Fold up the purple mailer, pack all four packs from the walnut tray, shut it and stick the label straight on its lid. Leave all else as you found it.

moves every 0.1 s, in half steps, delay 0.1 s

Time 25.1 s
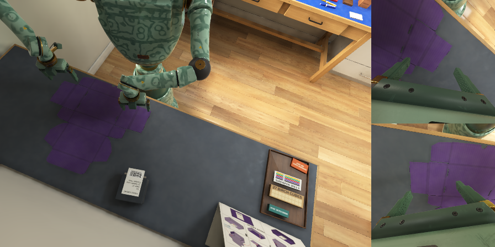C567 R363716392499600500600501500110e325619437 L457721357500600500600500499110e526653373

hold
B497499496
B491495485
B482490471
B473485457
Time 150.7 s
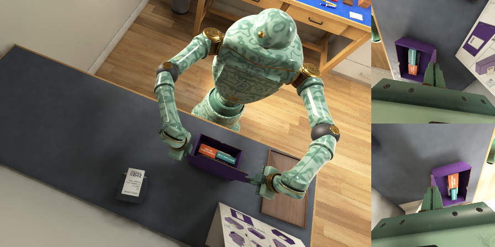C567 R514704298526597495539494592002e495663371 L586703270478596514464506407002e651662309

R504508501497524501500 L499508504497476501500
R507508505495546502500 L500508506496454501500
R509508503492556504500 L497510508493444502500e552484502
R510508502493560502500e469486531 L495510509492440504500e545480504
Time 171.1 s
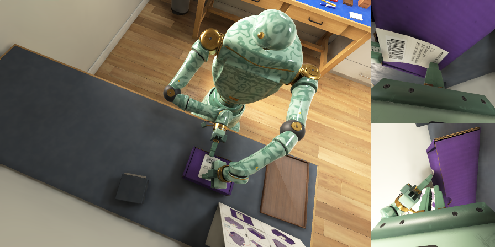C567 R548725301466518408505598517009e501711378 L542728276457590503492499400000e624671316

R476488530513500494512e476496519 L503484503501502496500
R465484521517500493500e468482518 L509484527501516498500
R466480524519500494506e468480518 L518496549500528500500
R466482524519500494500e470482519 L517520540500522500500
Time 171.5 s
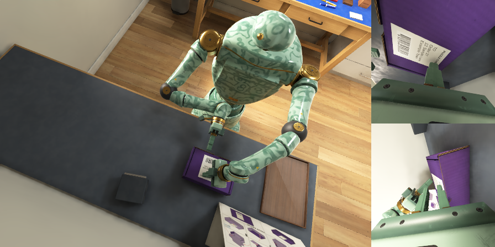C567 R544722308467528410510596526027e497712382 L543726279458591506485500401000e626669315

R465484521519500494505e470482519 L507532515
R462486516519500494500e470480519 L501524504
R462490512519500494504e470476517 L499520502
R458494504519500494500e470472517 L499502502
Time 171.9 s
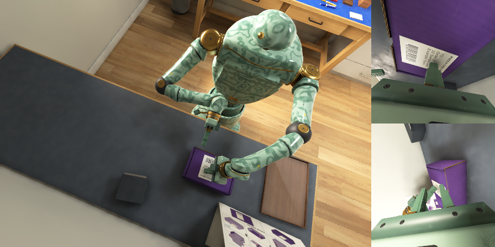C567 R537719312469542415514591539036e490708387 L544728282458590509479499402000e630670313

R458494500519500494503e470470517 L502484507501504498500
R456492497519500494500e472466518 L508484531500516500500
R458490498517500493504 L518496551500526500500
R458490500517500493500 L515520540500522500500
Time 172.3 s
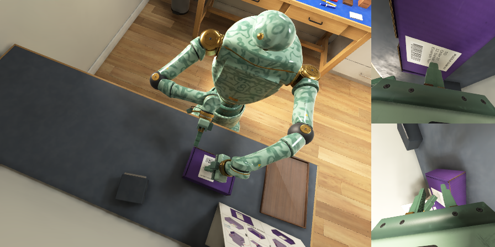C567 R528718312471555422519584551043e484702390 L545726286459591512471500404000e631669313

R458494500519500494503 L507534515
R456494497519500494500 L501526503
R456494497519500494504 L502520501
R457494495519500494500 L502502501
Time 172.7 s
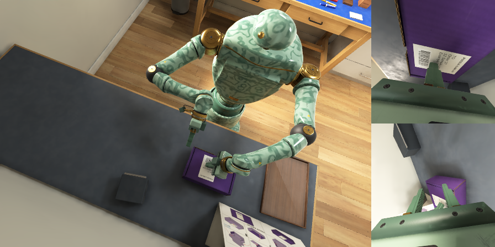C567 R520716312473565429522576561046e479696394 L547728290459590514465499406000e634670312

R456492497519500494503 L502484505
R458490498517500493500 L509484527e518476496
R459490502517500493504 L517496547e532476493
R457492501519500494500 L516520538
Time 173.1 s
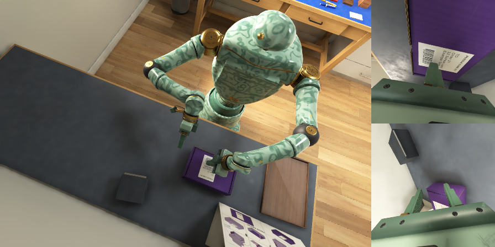C567 R510715312477576439527565571057e476691397 L548727293460591515465500406000e636668311

R456492497519500494503 L507534515
R456492497517500493500 L501526503
R460494500517500493500 L499518502
R473496499 L499486502
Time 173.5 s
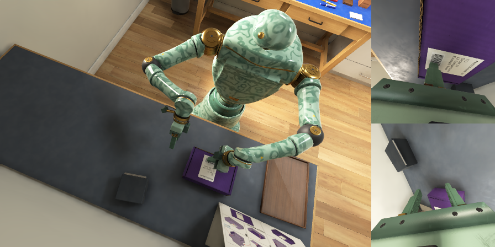C567 R502713312481584449529555578060e475686398 L549728296459590514465499406000e640667310

R491498497504500499500 L510452497501500496515
R500498500 L552440479498500495500
L602456458497500490530e577466494
L628472446498500489500e591474495
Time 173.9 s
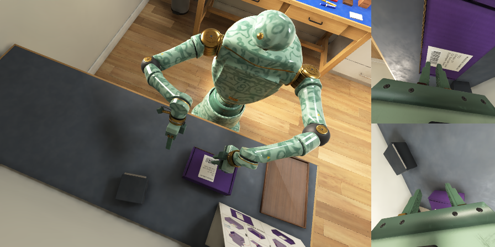C567 R498712312483587453530550581060e475685397 L556721293462592513465499406028e643663310

L631476443496502488515e589476500
L630476445496502488500e585480505
L632474446496500488515e581480510
L633476444496500488500
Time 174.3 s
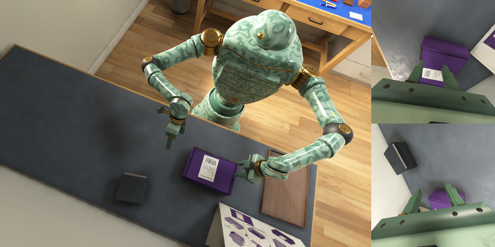C567 R499712312483586453530550581060e475685398 L583715282469595511465499406058e661658310

L623476447498500489500
L580484467499500491500
L532494488
hold
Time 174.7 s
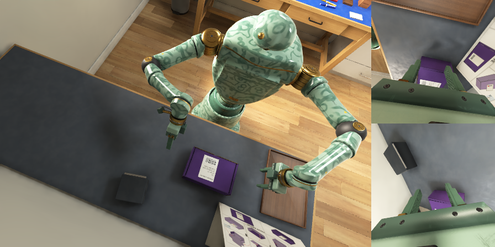C567 R499712312482587453530550581060e475685398 L603712273475596509465500406060e674656312

hold
hold
hold
hold
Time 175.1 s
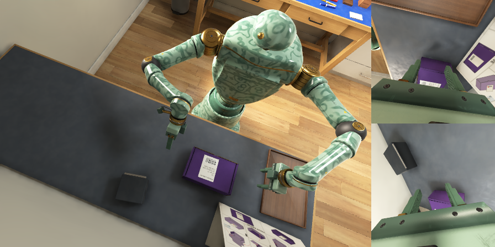C567 R499713312482587453530550581060e475685398 L603712273476597509465500406060e674656312

hold
hold
hold
hold
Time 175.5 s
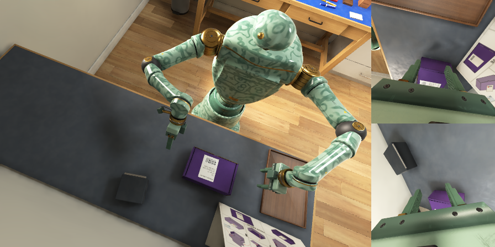C567 R499713312482587453530550581060e475685398 L603712273476597509465500406060e674656312

hold
hold
hold
hold
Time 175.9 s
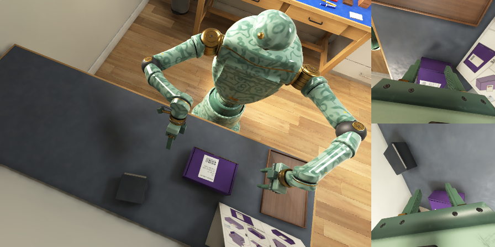C567 R499713312482587453530550581060e475685398 L603712273476597509465500406060e674656312

done
